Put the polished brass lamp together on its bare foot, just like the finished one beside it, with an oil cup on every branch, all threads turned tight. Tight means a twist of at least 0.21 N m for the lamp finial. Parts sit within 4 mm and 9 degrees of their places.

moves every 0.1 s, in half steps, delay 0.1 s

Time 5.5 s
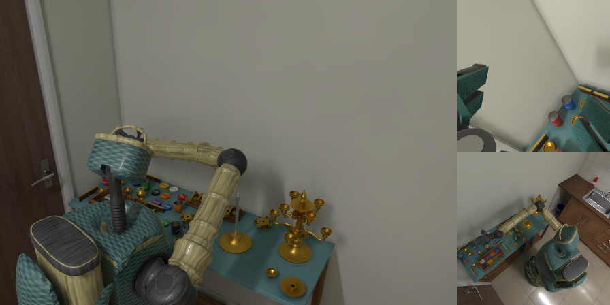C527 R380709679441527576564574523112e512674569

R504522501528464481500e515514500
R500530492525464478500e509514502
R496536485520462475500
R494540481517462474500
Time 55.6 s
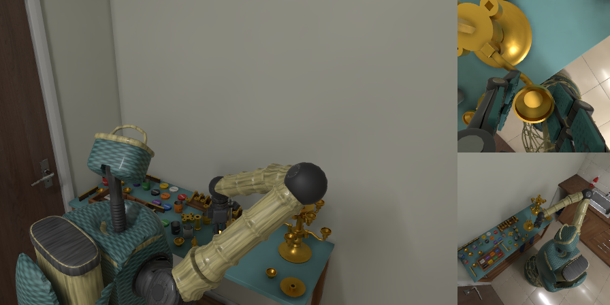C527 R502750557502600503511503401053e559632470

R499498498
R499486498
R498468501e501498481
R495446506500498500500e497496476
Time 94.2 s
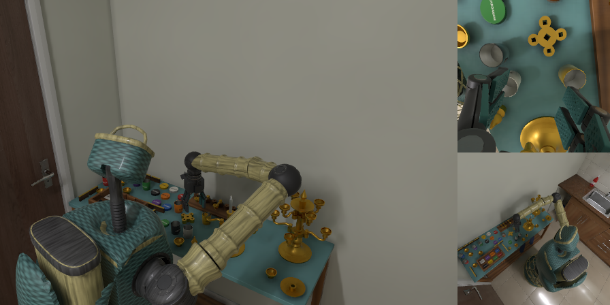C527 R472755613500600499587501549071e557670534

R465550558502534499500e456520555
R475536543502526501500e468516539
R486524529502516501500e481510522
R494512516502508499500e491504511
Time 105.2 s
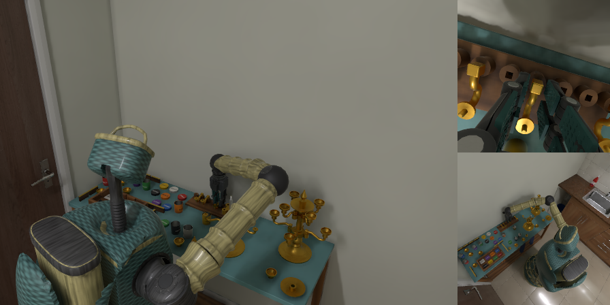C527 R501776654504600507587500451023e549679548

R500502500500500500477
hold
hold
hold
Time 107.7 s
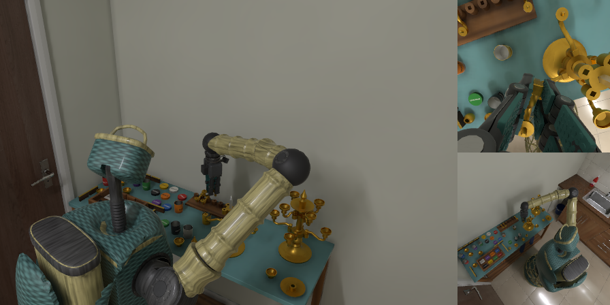C527 R493724600502600502541501409013e554638501

R498490486
hold
hold
hold
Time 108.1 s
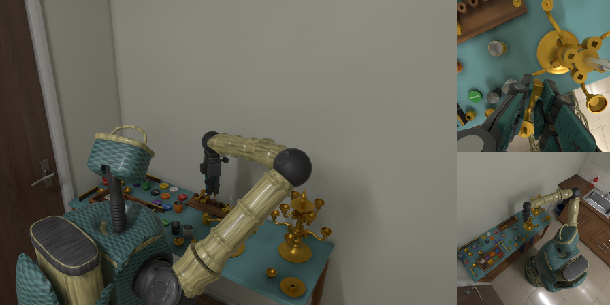C527 R493721596502600501536500407013e554636497

R507500490
R519500474
R536500452501500502500e530510447
R545502441e540516432
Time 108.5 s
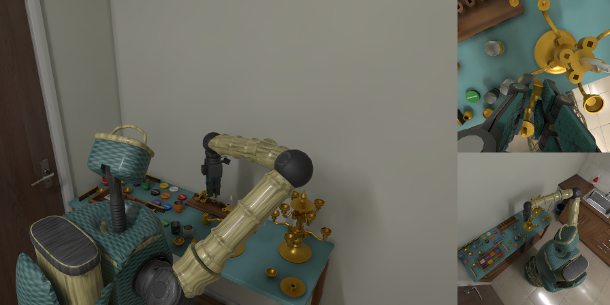C527 R494722593502600501536500407013e555636494

R542508444e535516440
R531514457498502501500e524514455
R517522478e515512481
R507528494
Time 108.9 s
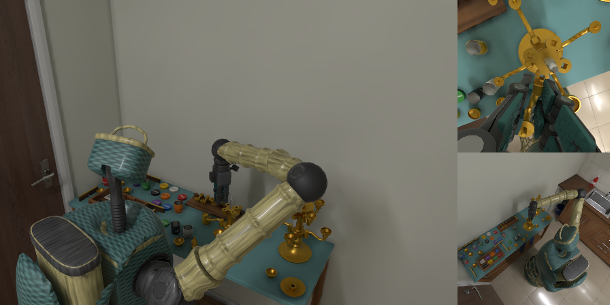C527 R503724582500600501536501407013e563639481

R502528499
R500526500
R500522500
R498518501
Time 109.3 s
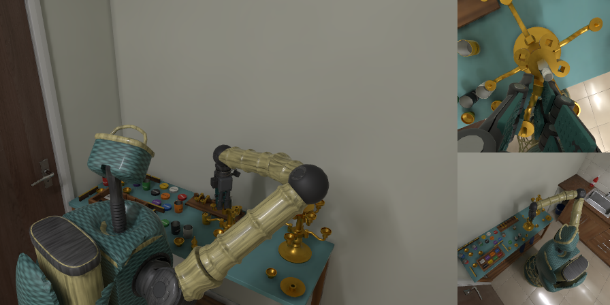C527 R504730581501600501535500406013e564640482

R498510501
hold
R500502500
hold
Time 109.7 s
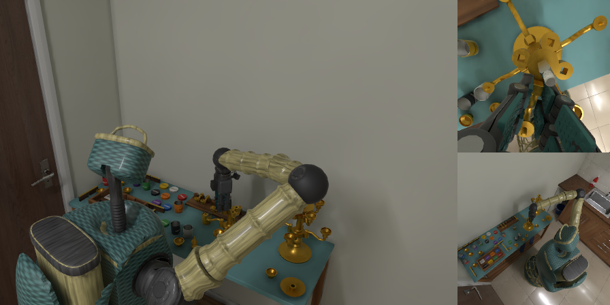C527 R504732581501600501535501406013e564641483

R500500500
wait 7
R500500500500500500510
R500500500500500500509
hold
hold
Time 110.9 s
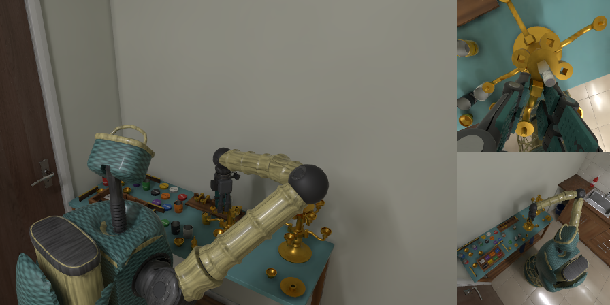C527 R504732581501600501535500406022e564641483

hold
R498490501
R498478501
R497452503500498500500
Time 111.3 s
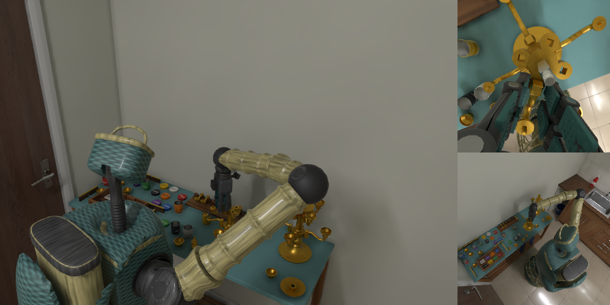C527 R504731581500600501535501406022e564641482

R496424507e487482485
R492416523500494500500e484482501
R488432543499490498500e479486527
R485462571499484498500e478494559
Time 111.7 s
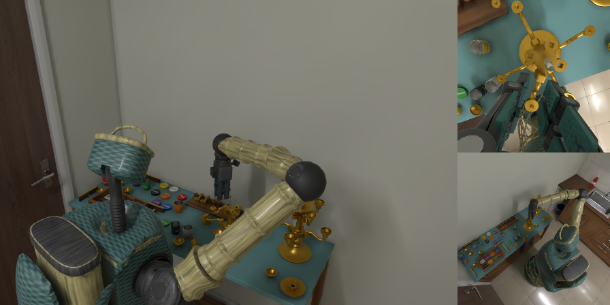C527 R503718583500600501537501407022e561637481

R484494594501476498500e479508585
R495530606501472498500e487524598
R511558603503468497500e496542595
R527576592503468497500e509552581
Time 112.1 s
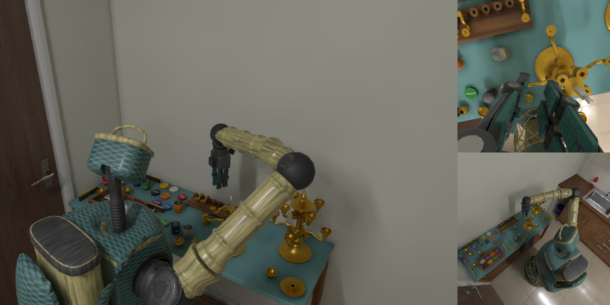C527 R501716604502600501554500416022e557638497

R538586581503470497500e516560568
R546594570505470496500e519562557
R550598563505472496500e522564548
R551598560505472496500e522566546
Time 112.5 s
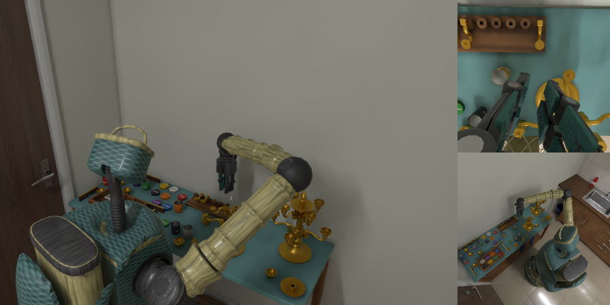C527 R510735620504600503572500430022e559650512

R550598558503474497500e519568544
R545592554504476499500e516564539
R538578545504478499500e513554532
R529556533504484499500e509540522
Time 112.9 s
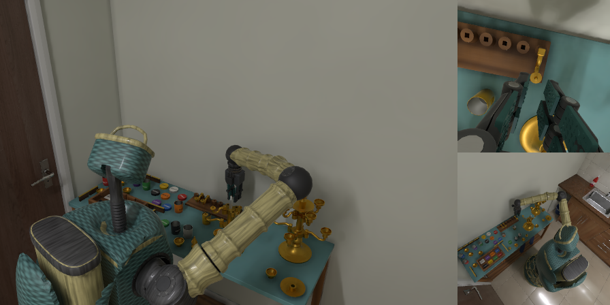C527 R520754632503600506583500445022e563665522

R519536522503490497500e506526513
R510520512
R503510503502498499500
hold
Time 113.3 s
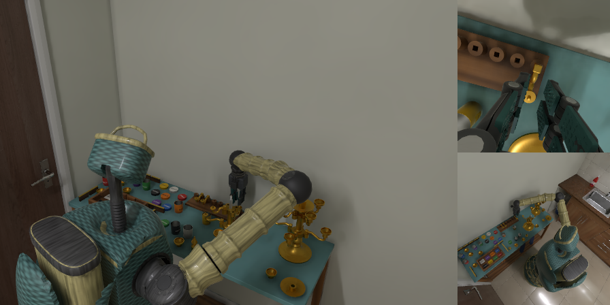C527 R524761636504600507587500450022e564671526

R499500498
hold
hold
R504510507
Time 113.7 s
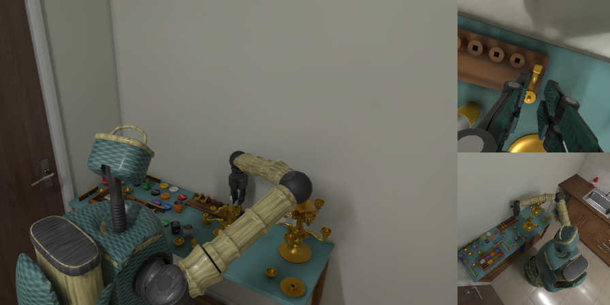C527 R524761636504600508587500450022e565671525

R508524514
R508542519
R507554517e502532520
R505556509e503532518
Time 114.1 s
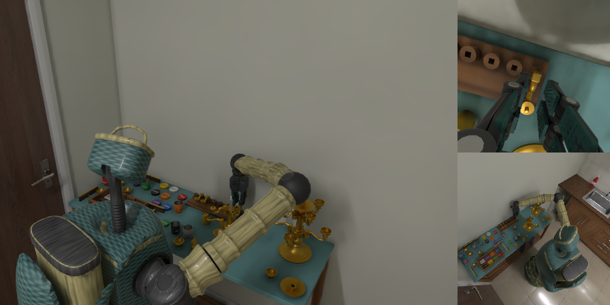C527 R525767639504600507587500450022e564674528

R502548501e503524512
R499528498
R498512499
R498504501500498500500
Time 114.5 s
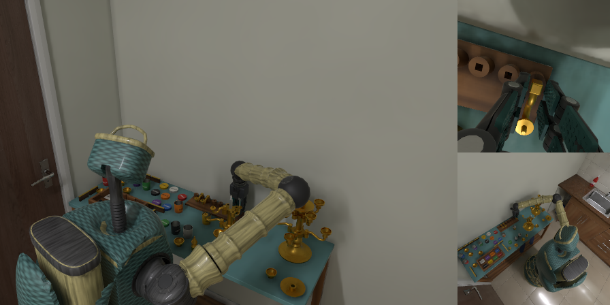C527 R526776640504600507587500450022e565679531

R500502500500498500478
hold
R500500500
hold
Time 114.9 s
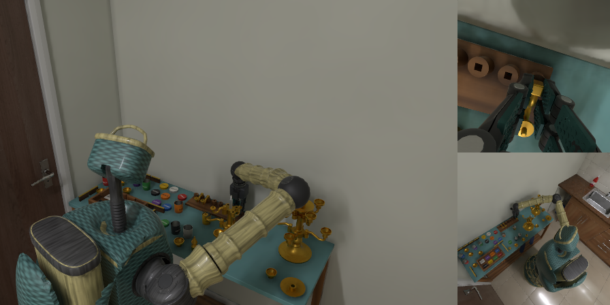C527 R526777640504600507587500451013e565679531

R498498501
R498494501
R498488499
R499482498
R499476498
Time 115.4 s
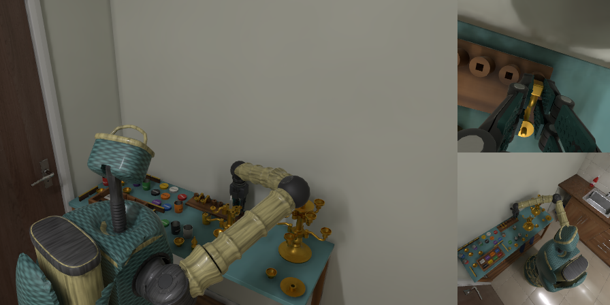C527 R526776640504600507587500451013e565679530

R499468498e500490494
R498460499e500486492
R493448492500498500500e498476486
R489436482498494501500e500470477
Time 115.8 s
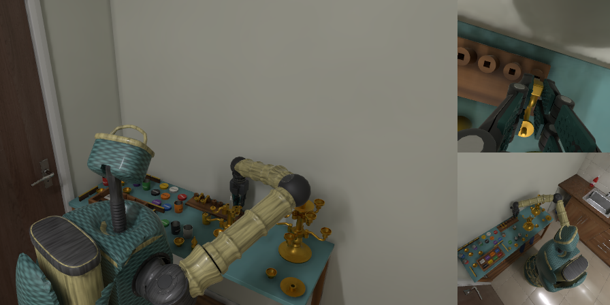C527 R525769639504600508587500451013e565676529

R476426461498484501500e504462465
R462420442498476501500e507458454
R453414432498470501500e510456447
R450410427496468501500e507458446
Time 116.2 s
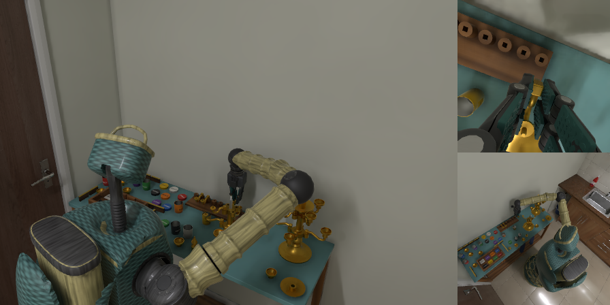C527 R520754632503600507592500460013e566668521

R451412425496468501500e505460446
R451412425496468501500e504462449
R452410422494468502500e504464449
R456414419494468502500e505468446
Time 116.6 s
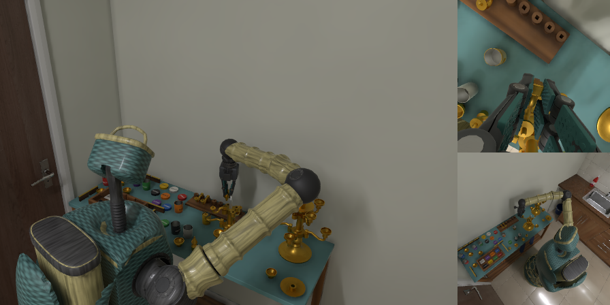C527 R510735616501600507599500483013e567659509

R463424409496466501500e511476438
R472434398496464499500e517484430
R484452388494462500500e525496422
R497468384494462500500e530506416
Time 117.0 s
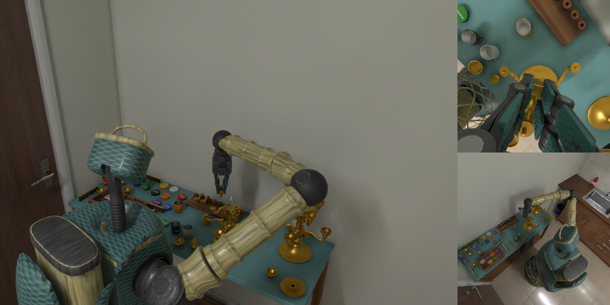C527 R502719597500600505600499508013e569653495

R507488396496468501500e533514420
R513500415496474501500e530518431
R512506442496482499500e520518455
R509506466496490499500
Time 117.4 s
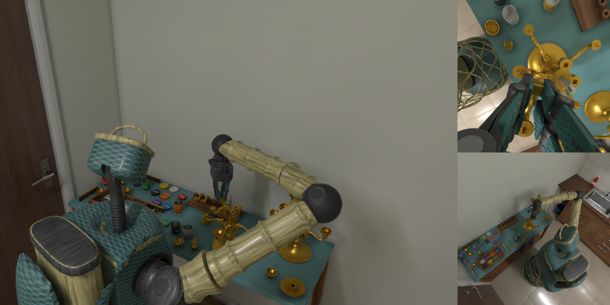C527 R502715574499600503595500531013e576655478

R504502484
hold
hold
hold
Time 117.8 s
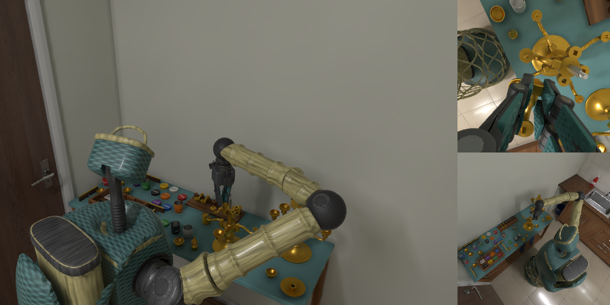C527 R503716570500600501593500536013e577657474

R512506505
R526512509502500499500
R547522518501500498500
R556530521501500496500e517526495
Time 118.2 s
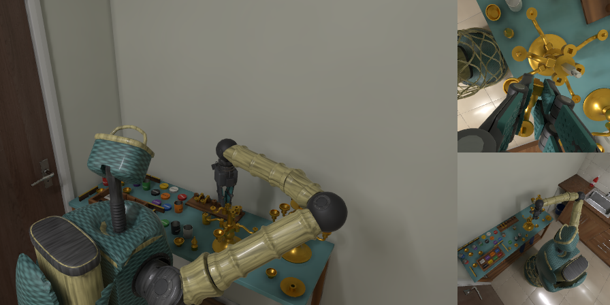C527 R507718571500600502593500536013e578658474

R547532519501500496500
R533532513
R516530506
R503528503
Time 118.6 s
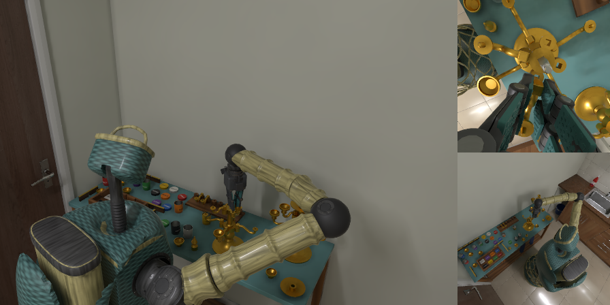C527 R517725575502600502593498535013e581663473

R499526502
R498524501e507514504
R499522498
R500518500
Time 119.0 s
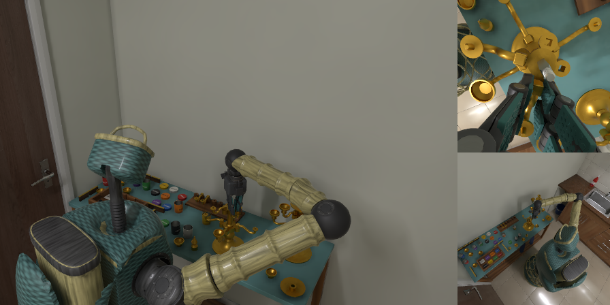C527 R517731575502600502593497535013e582665474

R500510500
hold
hold
R500502500500500500510
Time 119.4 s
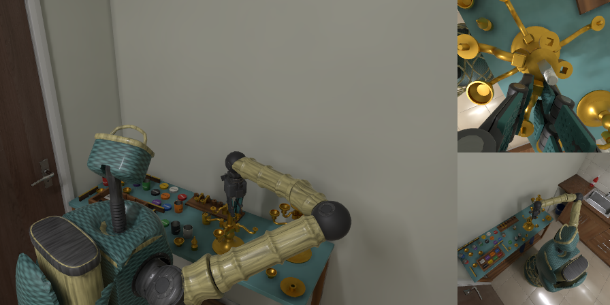C527 R517732575502600502593497536013e582666474

R500502500500500500509
hold
hold
R498490501
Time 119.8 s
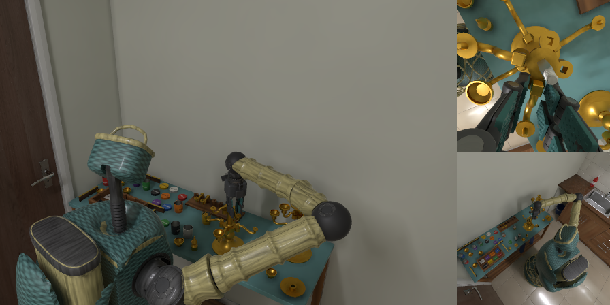C527 R517733575502600502593497536022e582666474

R498476501
R496448501e490480495
R495418506500502500500e484470494
R489402518500506500500e477460507
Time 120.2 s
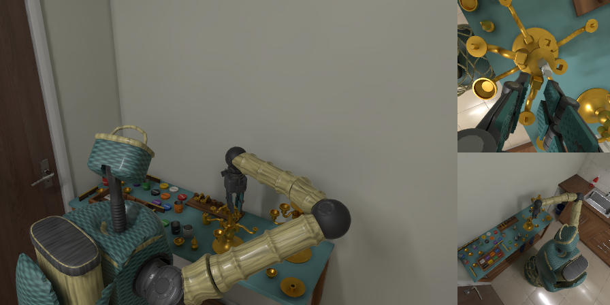C527 R517725575502600502593497535022e581664474

R481408535500508500500e470454525
R471440557500514500500e465458552
R459480581500520500500e462468578
R451516596502524501500e462480597
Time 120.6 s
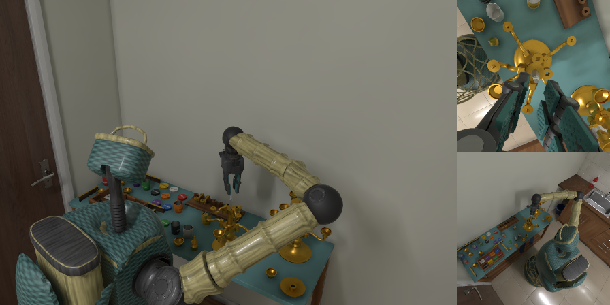C527 R513709582502600503596498529022e575655479

R449540604502526501500e459490604
R449552604502528501500e458496604
R451562602502530501500e456504605
R451566602504528501500e454508601
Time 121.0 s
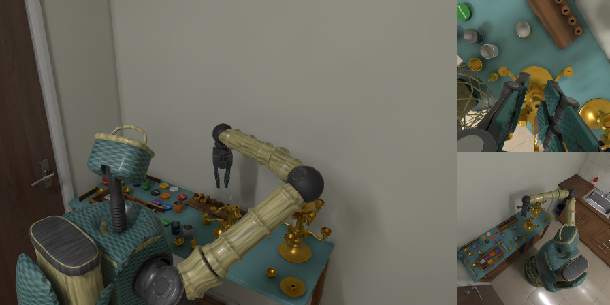C527 R502717606501600503600498508022e566652501

R452570599504528501500e452514599
R451574598504528501500e451520596
R453576597504528501500e448524594
R455576595506528500500e445528591
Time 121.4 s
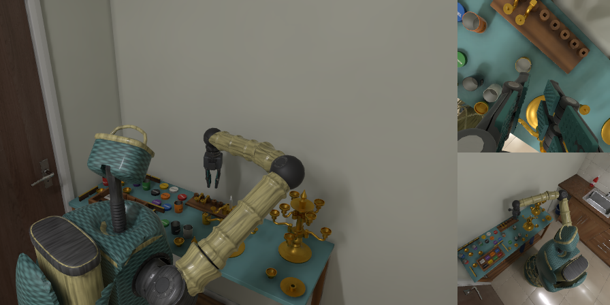C527 R492732627502600504599499487022e556655523

R455576595506528498500e443534590
R452578593504528501500e438538589
R453578595504530501500e436542587
R459572587504526499500e440544578
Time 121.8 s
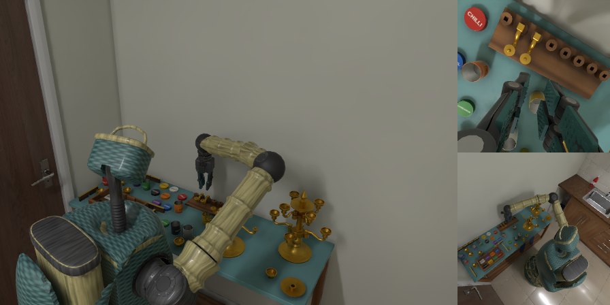C527 R482748648503600505594499466022e543662543

R466562575504522499500e444540564
R473548558504518501500e455532546
R482532537504512501500e471520529
R491518519504506499500e486510515
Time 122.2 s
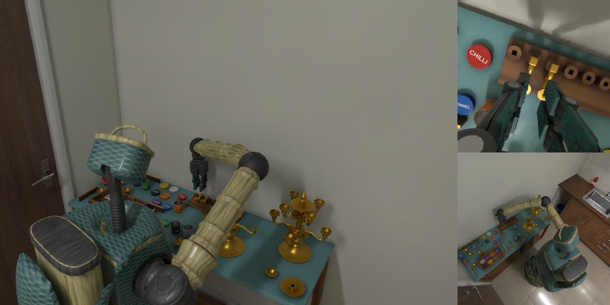C527 R475760662504600506588500452022e531671557

hold
R498502501
hold
hold
R505510509
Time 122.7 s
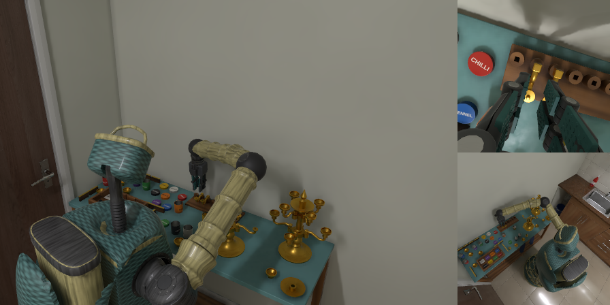C527 R474761664504600507587500451022e529672559

R507524517
R508542519
R507554517e499536517
R505554509e502534514
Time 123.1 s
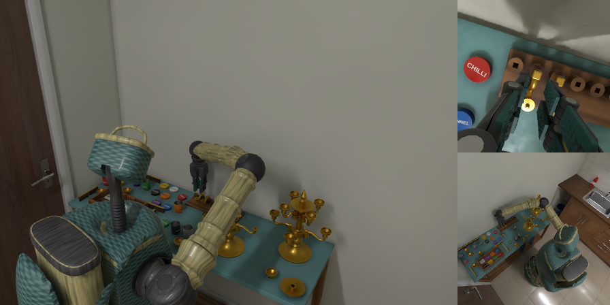C527 R475766667504600507587500451022e528675562

R503548503e503526510
R500528500e502514506
R499514498
R500506500
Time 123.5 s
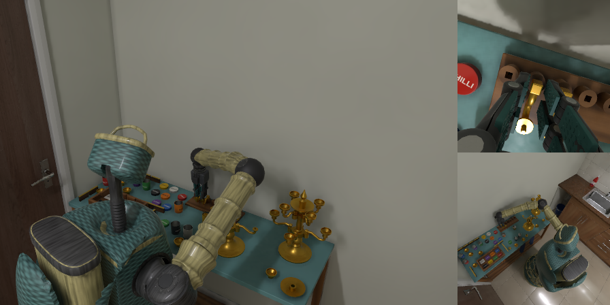C527 R476776668504600507587500451022e528681564

R500502500500502500478
hold
hold
hold
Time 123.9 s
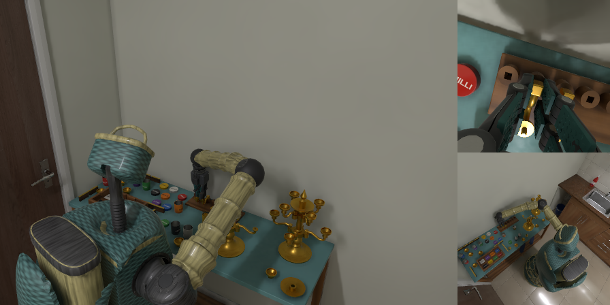C527 R476776668504600507587500450013e528681564

hold
R500494500
R499488498
R499480498
R498476499
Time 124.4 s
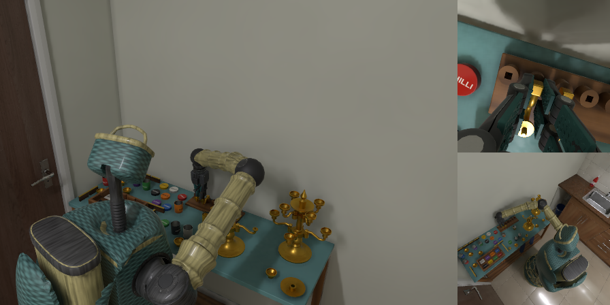C527 R476775668504600507587500450013e528681564

R498468499
R499458498500498500500e504484491
R506436492500494500500e510474483
R514422483500488500500e519466472
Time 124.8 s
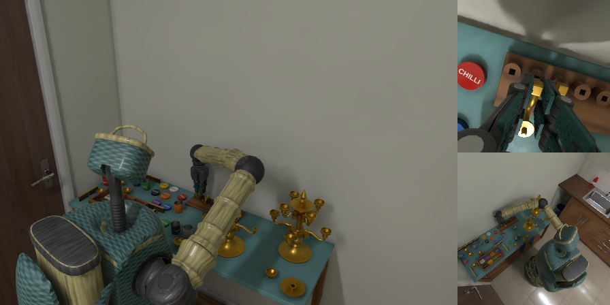C527 R476770668504600507587500450013e528677563

R531428464498472501500e543468456
R546444445498452501500e567478443
R566454426498438501500e589486426
R575454414496428501500e598494415
